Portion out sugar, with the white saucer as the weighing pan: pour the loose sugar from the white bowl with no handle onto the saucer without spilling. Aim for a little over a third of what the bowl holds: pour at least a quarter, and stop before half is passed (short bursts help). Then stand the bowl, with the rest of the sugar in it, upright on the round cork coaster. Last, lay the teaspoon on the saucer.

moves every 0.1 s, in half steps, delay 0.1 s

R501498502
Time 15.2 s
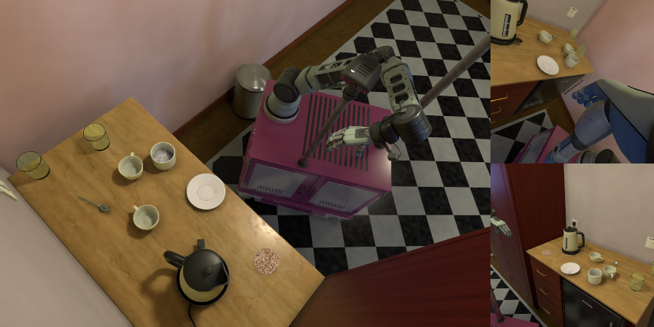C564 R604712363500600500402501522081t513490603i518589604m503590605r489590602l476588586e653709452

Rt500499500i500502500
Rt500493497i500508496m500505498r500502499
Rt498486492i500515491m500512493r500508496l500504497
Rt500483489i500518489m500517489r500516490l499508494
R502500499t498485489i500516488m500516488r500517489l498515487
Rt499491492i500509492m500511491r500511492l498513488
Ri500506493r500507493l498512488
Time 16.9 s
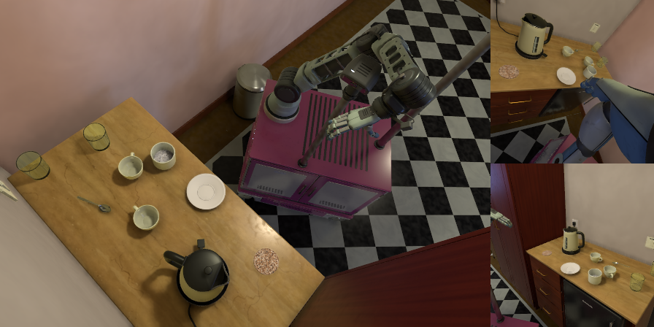C564 R605696367513598485401512494081t512469588i518610590m503611591r489611588l474605569e645698466

R490436522478470490500
R484436524479472492500e438462566
R478438525477472492500e437466567
R471438528476472490500
R464442527474474491500
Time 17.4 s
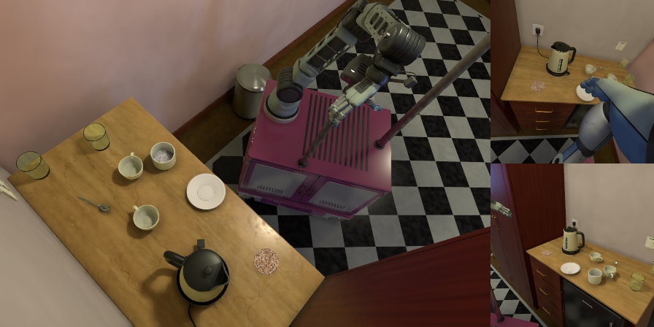C564 R601679373527591470408516464081t512469588i518610590m503611591r489611588l474605569e630688484

R454448528474474491500
R446454529474476491500
R434458530472478490500
R425464529471478488500
R414470528469480488500
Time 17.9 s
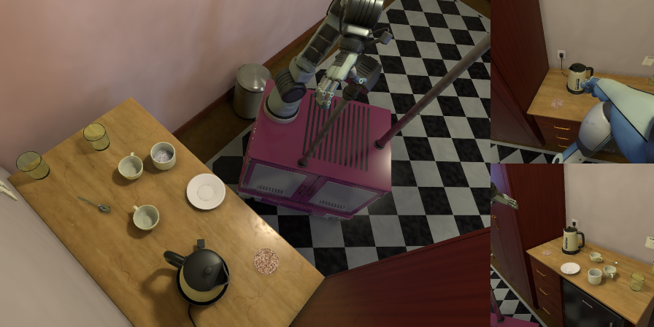C564 R586666380544579457421512440081t512469588i518610590m503611591r489611588l474605569e620684498

R404480527469484488500
R395488525467488489500
R383498520467492489500
R375510516467496489500
R374524513469500488500
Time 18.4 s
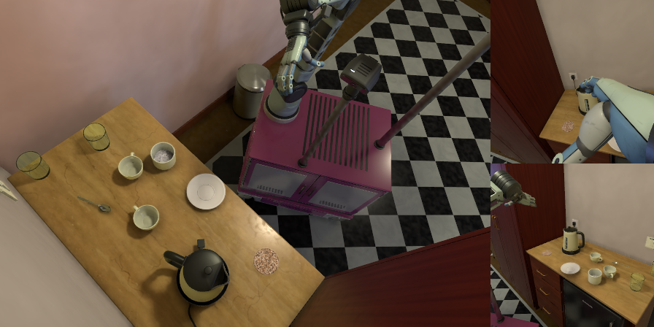C564 R557662386558558442430499429081t512469588i518610590m503611591r489611588l474605569e612683503

R378536510474504489500
R378548505478508490500
R384554503481510491500
R389562504483514491500
R392572503485516492500
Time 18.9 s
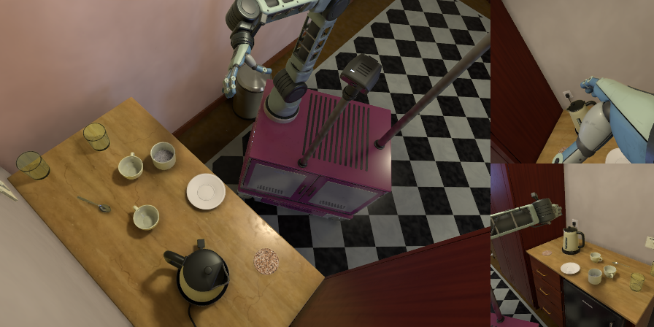C564 R523674387558537428425491435081t512469588i518610590m503611591r489611588l474605569e600682499

R401578503488518493500
R405582503491518492500
R409588504496520493500
R412594506498522494500
R419596508501522496500
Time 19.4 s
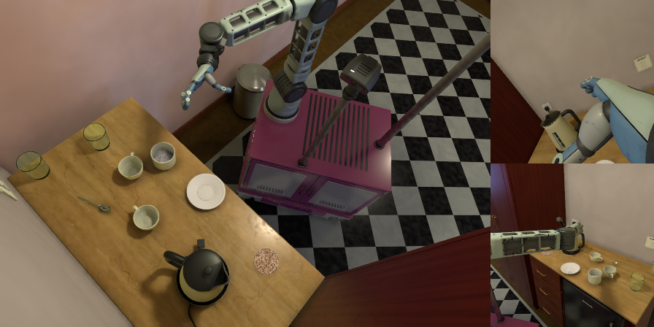C564 R495696388547526416414491450081t512469588i518610590m503611591r489611588l474605569e587682494

R423600508503524497500
R429602513505524496500
R432604516507524496500
R439604520510524497500
R442608524514526498500
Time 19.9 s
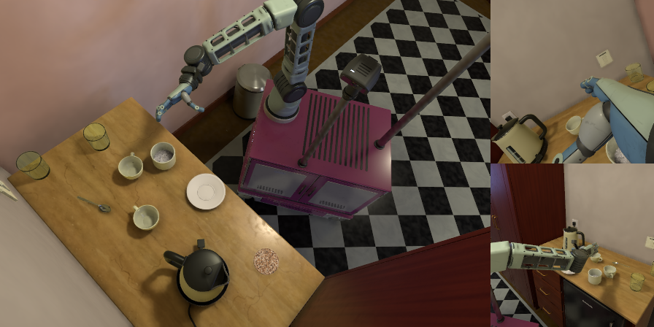C564 R474725392528529408405496470081t512469588i518610590m503611591r489611588l474605569e575683490

R448608528516526499500
R452608533519526501500
R459602537519524501500
R469586534519520501500
R478566530516516499500
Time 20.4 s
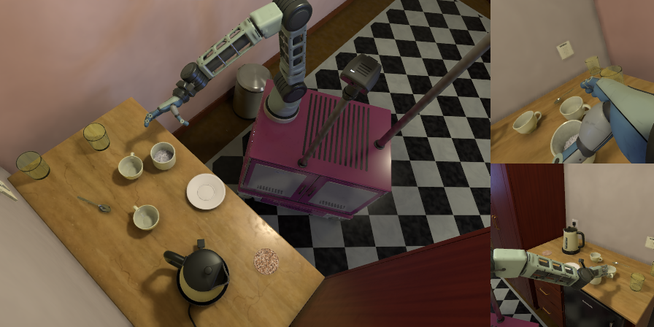C564 R459755401506543410400500493081t512469588i518610590m503611591r489611588l474605569e565686486

R485544521513512500500
R493524512506508500500
R499508504
R502498501
hold
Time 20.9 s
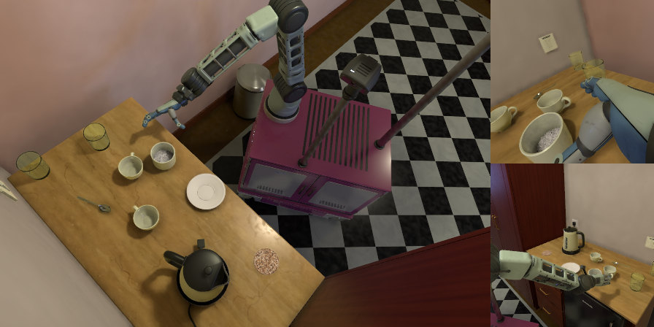C564 R456765405500550413400500501081t512469588i518610590m503611591r489611588l474605569e562687484

hold
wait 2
R504494499
hold
hold
R501500498t500500501i500499501m500499501r500499501l500499501
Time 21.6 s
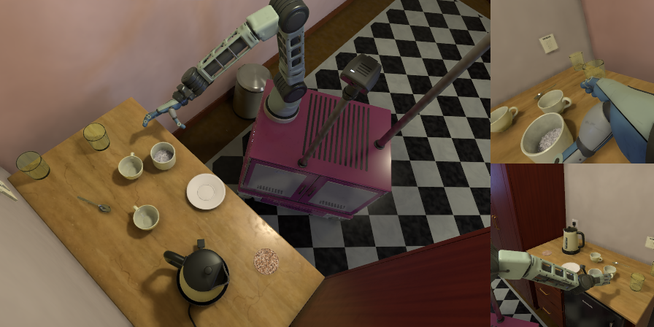C564 R456764405500550413400500501081t512469588i518610590m503611591r489611588l474605569e562687485

R502508493498500501500t500504505i500494504m500495504r500495504l501496504
R502520485494500500500
R501534475487500500500t500504504i500495504m500495504r500495504l501498503
R500548466484500501500i500497503m500495504r500495504
R499554463484500501500t500502501i500497503l501499502
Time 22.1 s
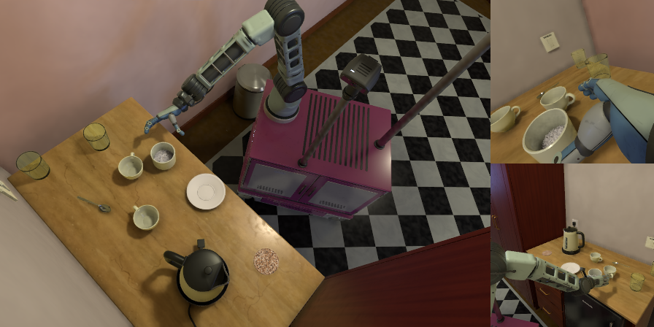C564 R456770400500544410400500500081t512473593i518605594m503605595r489606592l475602573e559688482

R501550460484500501500t500502501m500498502l501497503
R502538464487500500500t500503502
R502526466t500504503i500496502m500498501
R502516470t500501501i501500500m500499500
R503508476i500501500m500500499
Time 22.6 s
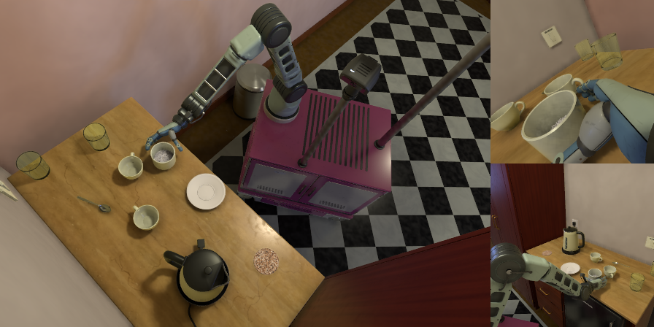C564 R456781390500534406400500500081t512477596i518600597m503602598r489603594l476599576e548694473

R503504489t500499499i500502499m500501499
Rm500501500
R502498499
hold
Rt500503502i500495503m500496503r500496503l500497503
Rt500505503m500495503r500495503
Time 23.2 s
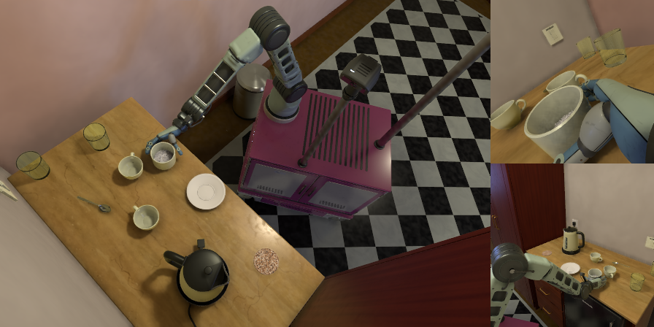C564 R456782388500534406400500500081t513476595i518602596m503603598r489603595l476599576e547695471

Ri500495503m500494503r500495503l500497503
Rt500503502i500496503m500495503r500495503l500496504
Ri500496503m500495503r500495503l500496504
Rt500502501i500495503m500496503l501496503
Rt500502502i500493504m500495503r500495503l501496503
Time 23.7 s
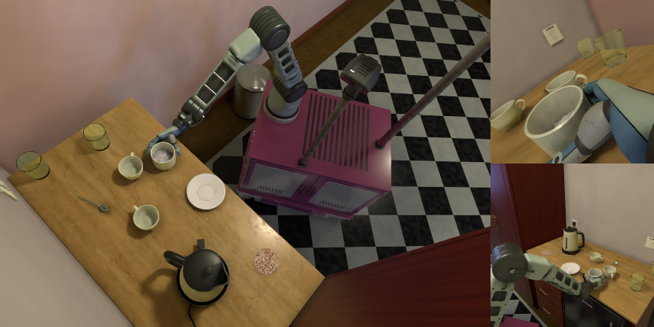C564 R456782388500534406400500500081t512482599i518595601m503595603r490595600l476593582e547695471

Rt500503502i500493503m500495502r500495502l500492505
Rt500504502m500495501r500495502l500494504
Rt500507503i500501500m500495501r500495501
Ri500502499m500495500r500494500
Rt500505502m500494500l500497502
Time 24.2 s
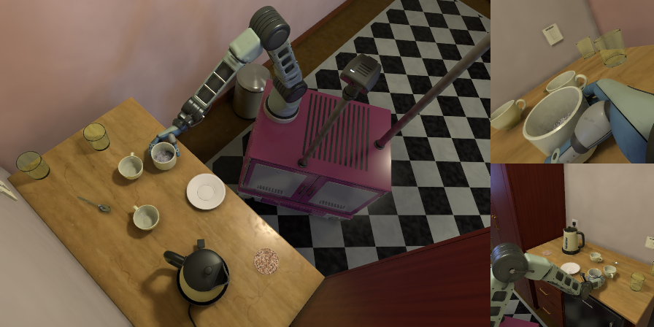C564 R456782388500534406400500500081t512487602i518590604m503587605r490588602l477585587e547695471

Rt501500500m500495500r500495500l500496502
Rt500510503i500495502m500497501r500498500l500499501
Rt501531504i499484504m500492501r500499500
Rt502551499i499474504m500487500
Rt502554496i499473503m500483500r500491501
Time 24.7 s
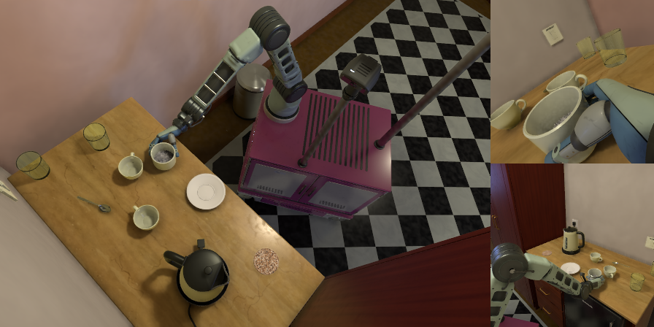C564 R456782388500534406400500500081t513491604i517588605m503586605r490584602l477582589e547695471

Rt502555496i500469503m500478499l500499500
Rt502555495i500468503r500489501l500497501
Rt502555495
Rr501491501
R502496499
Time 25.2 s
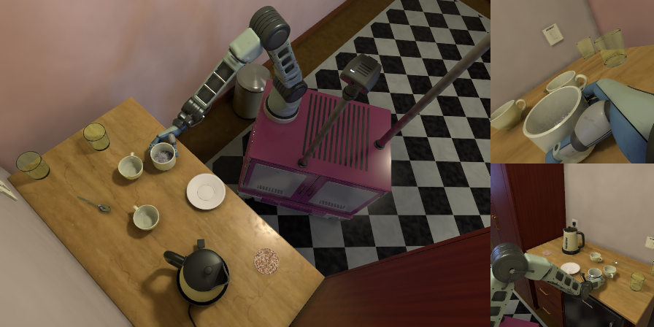C564 R456782388500534406400500500081t513492604i517587605m503585605r489583602l477576591e547695471

R502480499
R502460501
R512438498502496499500
R523428493507492496500
R543446485514486490500t502556495i500471502
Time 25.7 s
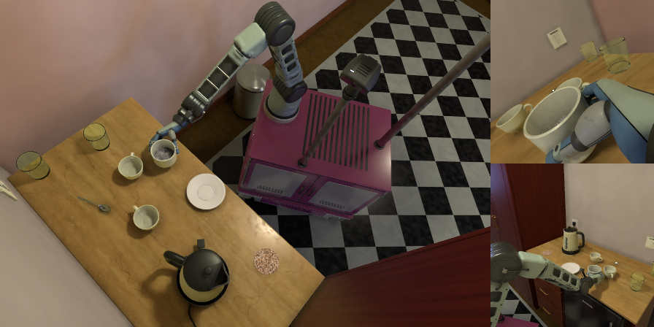C564 R457773387502536407400501498081t512492604i517586605m503585605r490583602l477576591e551693474

R562470477519480486500
R567486474523476485500
R569490473523476487500
R572492474523476487500
R572492474523476485500
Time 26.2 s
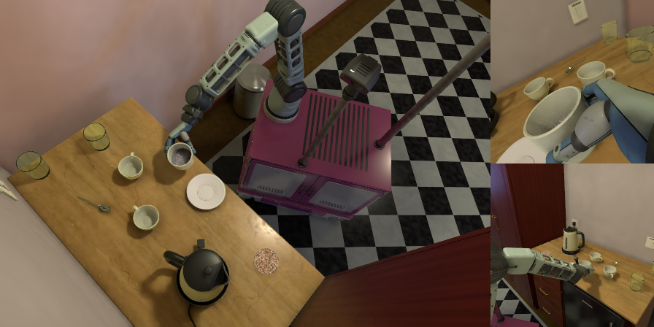C564 R477767380528552419404518478081t512492604i517586605m503585605r490583602l477577591e561688481

R569494473523476485500
R571496472524474482500
R569494473524478482500
R569494473524482482500
R559496474523494480500
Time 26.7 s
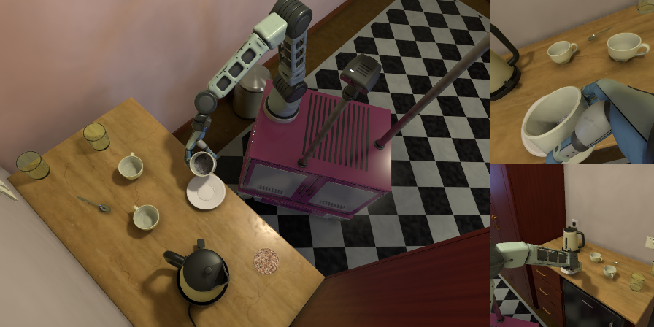C564 R495767374550561438413537466081t512492604i517586605m503585605r490583602l477577591e564687478

R548498477523510480500
R532500482520520484500
R519500488518526484500
R516500489516530485500
R515500487515530487500
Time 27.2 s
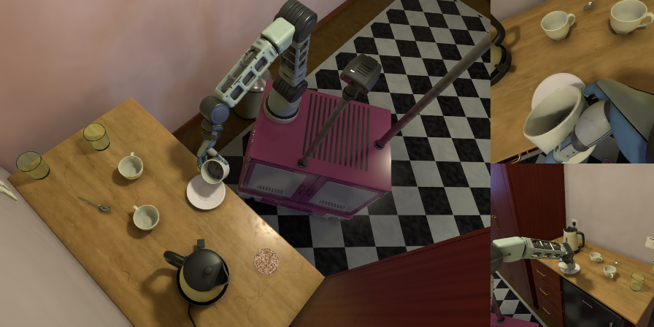C564 R504768369553563443418556487081t512492604i518586605m503585605r490583602l477578591e568687473

R515500487515530487500
R514500490516530485500
R514500490516530485500
R515502487515530487500
R515500487515530487500t503555496r500491501
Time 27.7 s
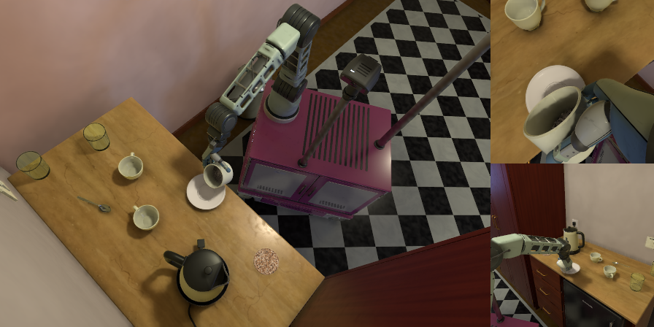C564 R508769365544566439427566519081t512492604i518586605m503585605r490583602l477578591e571688468

R514500490514530485500
R512500492513526488500
R510500493510520491500
R507498496507510496500
hold
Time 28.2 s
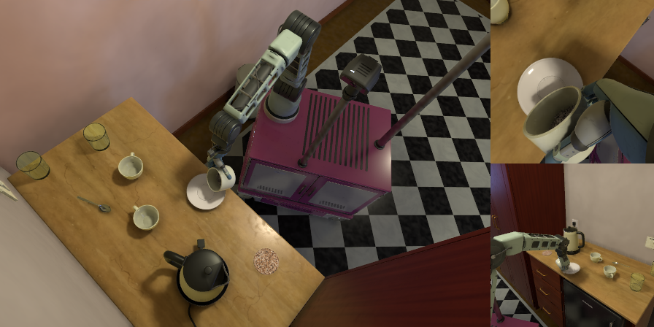C564 R510770362537569438442569543081t512492604i518586605m503585605r489583602l477578591e571689463

hold
hold
hold
hold
hold
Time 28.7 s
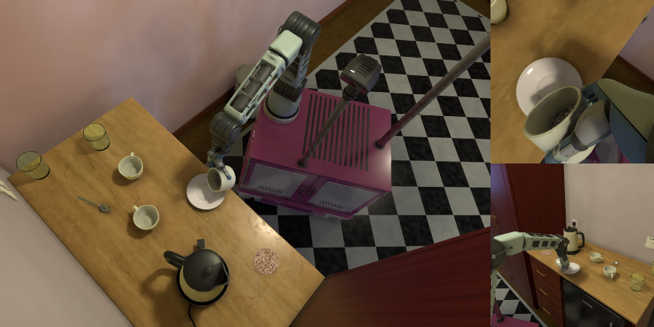C564 R510770362537570438442569543081t512492604i518586605m503585605r489583602l477578591e571690462

hold
hold
hold
hold
hold
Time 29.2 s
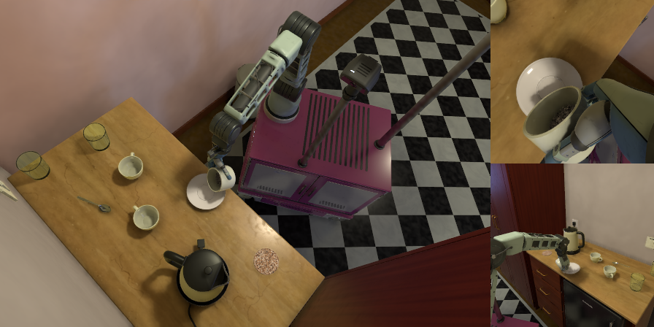C564 R510770362537570438442569543081t512492604i518586605m503585605r489583602l477578591e571690462

Rt501554496i499472503m501479499
hold
hold
hold
hold
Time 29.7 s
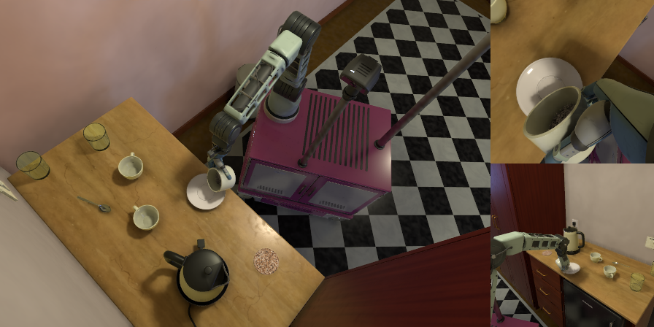C564 R510770362537570438442569543081t512492604i517587605m503585605r489583602l477578591e571690462

hold
R498500501502500491500
R493502498506500484500
R486504496510500478500
R484506494513500473500
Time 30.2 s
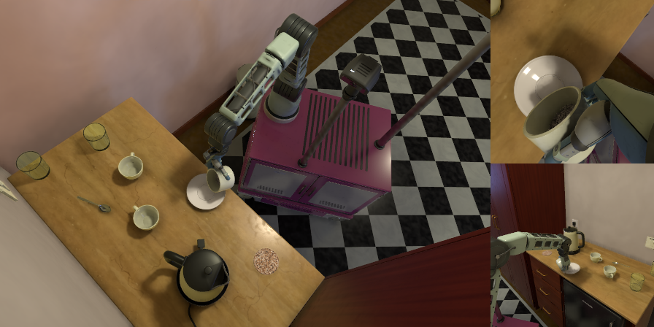C564 R509770362542568440448572546081t512492604i517587605m503585605r489583602l477578591e569691460

R484508494514500471500
R484508494515500473500
R488504495513500475500e465530460
R489502497510500478500
R493498496507498483500
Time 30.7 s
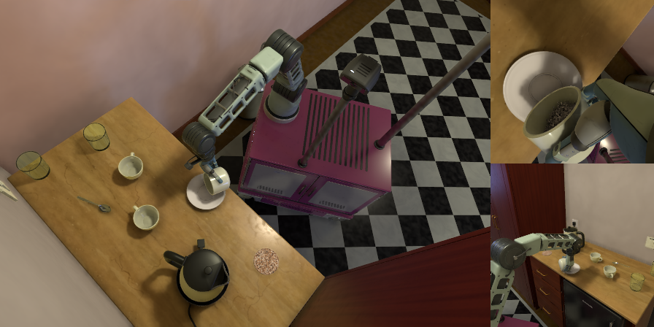C564 R505773361559563449467576555081t512492604i517587605m503585605r489583602l477578591e558699449

R491496498508500485500t500553497i500471503m500478499r501491501
R495494497508500485500
R493496498506500486500
R493496498506500486500
R495496497506500486500
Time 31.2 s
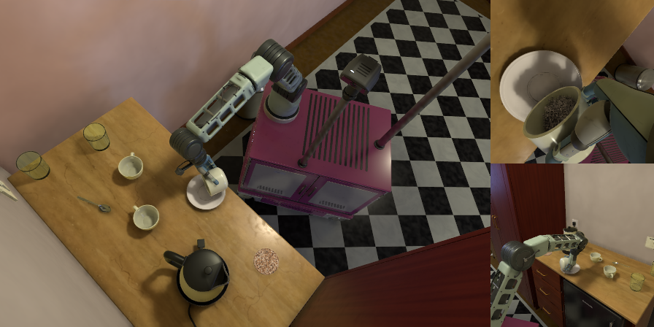C564 R503772360567557453478576561081t512492604i517587605m503585606r490583602l477578591e550705444

R495494497506500486500
R495496497507500488500
hold
hold
R502494501499500498500
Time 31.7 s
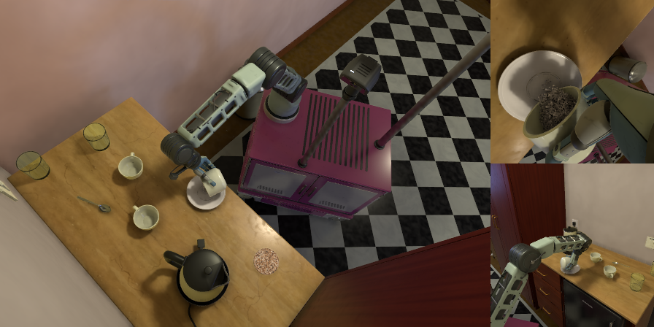C564 R502772359573553456485575565081t512492604i517587605m503585606r490583602l477578591e545710440

hold
hold
hold
R501496502501500498500
R498496501503500495500
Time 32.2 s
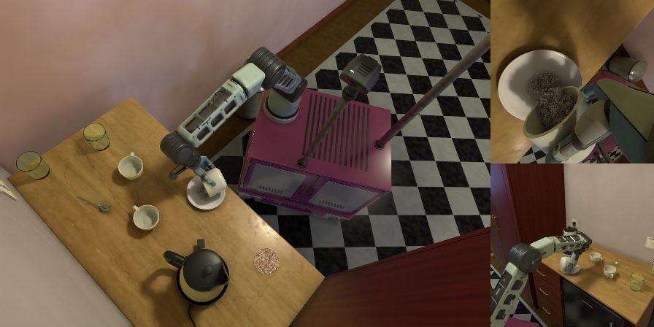C564 R502772359574552456486575565081t512492604i517587605m503585606r490583602l477578591e544711439

hold
Rt499552497i500472503
hold
hold
hold
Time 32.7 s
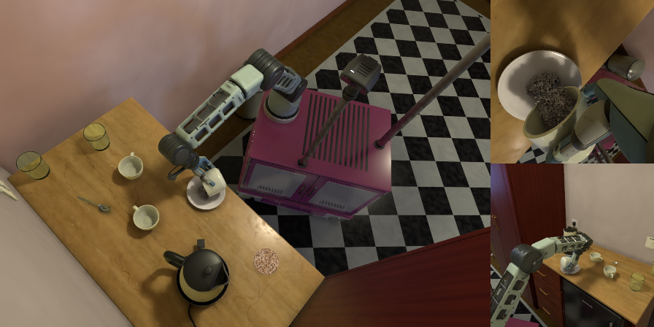C564 R501772359574551457487574566081t512492604i518587605m503585606r490583602l477578591e543712439

hold
R502496501499500498500
hold
hold
hold
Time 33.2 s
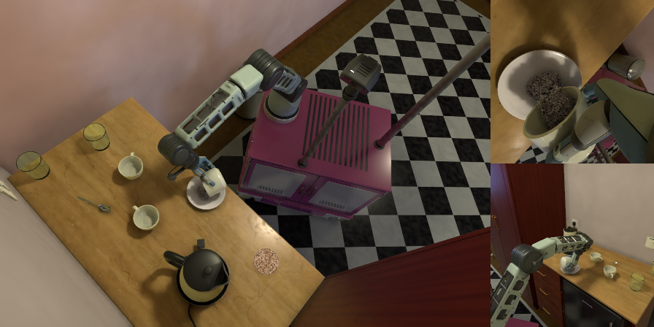C564 R501772359575550457488575565081t512492604i518587605m503585606r490583602l477578591e543712439

R501496502502500499500
hold
hold
R502496499
hold
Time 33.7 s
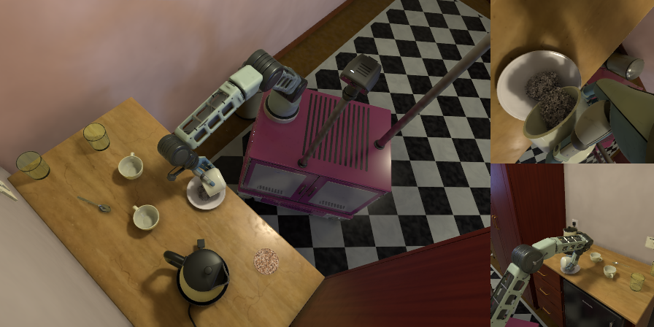C564 R501772359575550457488574566081t512492604i518587605m503585606r490583602l477578591e543712438

R502496501499500498500
hold
hold
hold
R501496502
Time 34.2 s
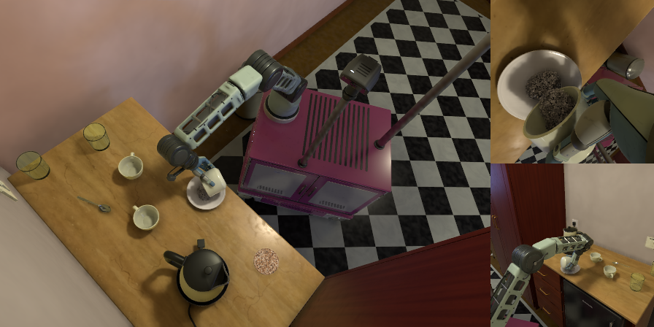C564 R501772359575550457489574566081t512492604i518587605m503585606r490583602l477578591e543712438

hold
hold
hold
hold
R500496500501500498500
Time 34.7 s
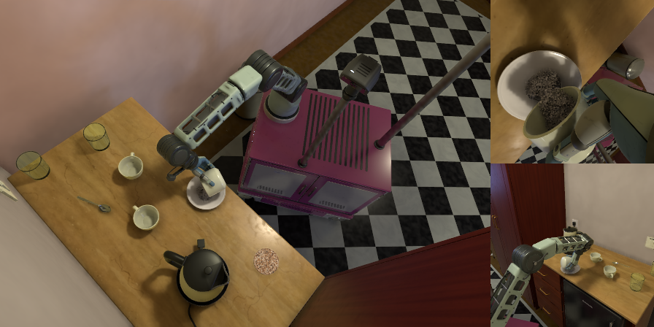C564 R501772359575550457489574566081t512492604i518587605m503585606r490583602l477578591e542713438

hold
R502496501501500498500
R502496501
hold
hold
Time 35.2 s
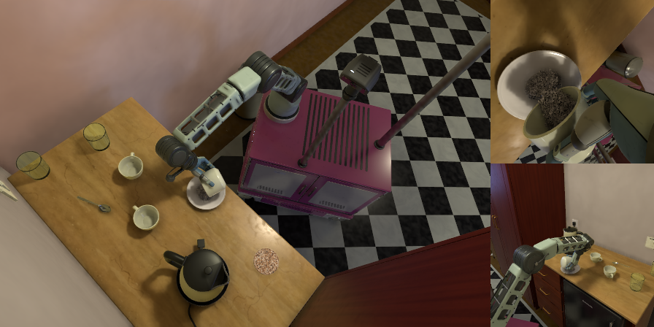C564 R501772359576549458490574567081t512492604i518587605m503585606r490583602l477578591e542714438

Rt500551498r500490501
hold
hold
R501496502501500498500
hold
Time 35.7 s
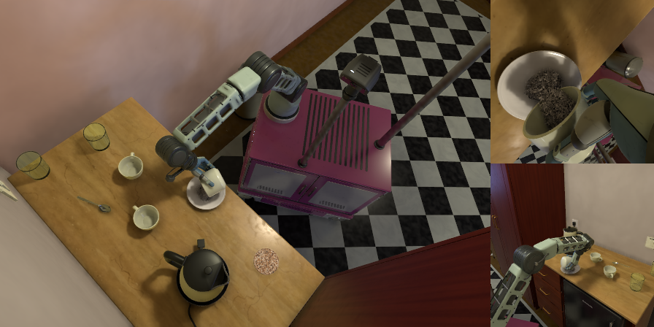C564 R501772359576549458490574567081t512491604i518586605m503585606r489582602l477578591e542714438

hold
hold
hold
hold
R502496499499500498500
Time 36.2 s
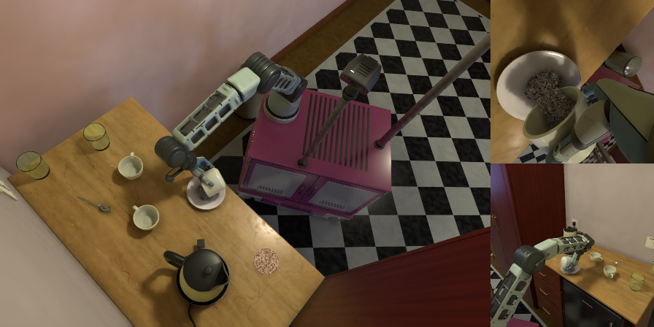C564 R501772359577548458491573567081t512491604i518586605m503585606r489582602l477578591e541714437

hold
hold
hold
hold
R506498505498500507500
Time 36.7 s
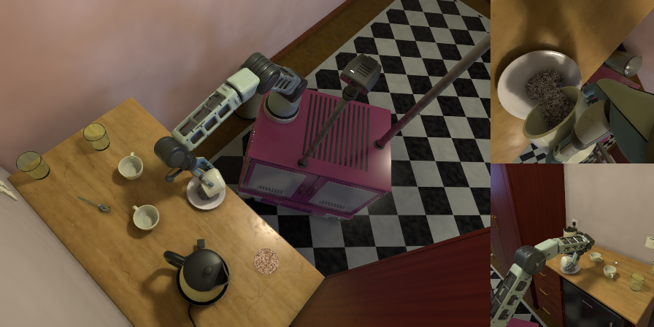C564 R501772358577548458491574567081t512491604i518586605m503585606r489582602l477578591e541715437

R511498507493500517500
R517496509488500524500
R522496512485500527500
R527494513486500529500
R527494515486500529500
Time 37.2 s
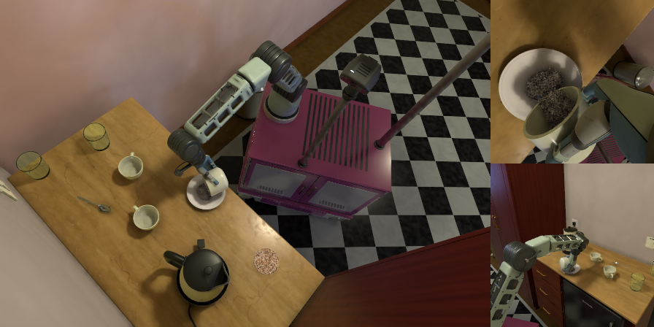C564 R505772360565559452475577559081t512491604i518586605m503585606r489582602l477578591e552703445

R525494513487500525500
R518494511491500519500
R512496505
R505496503499500502500
hold
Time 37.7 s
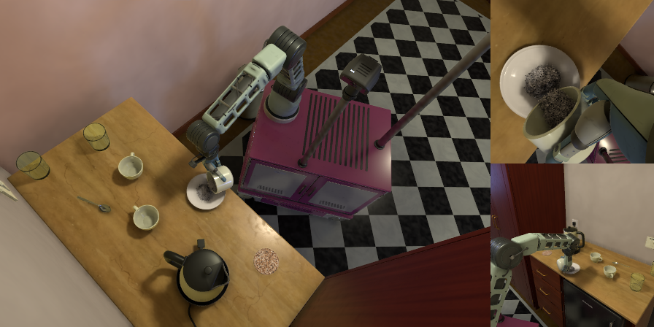C564 R508772362557564448464576554081t512491604i517586605m503585606r489582602l477578591e560697451

hold
Rt501550498i500473503
hold
hold
hold
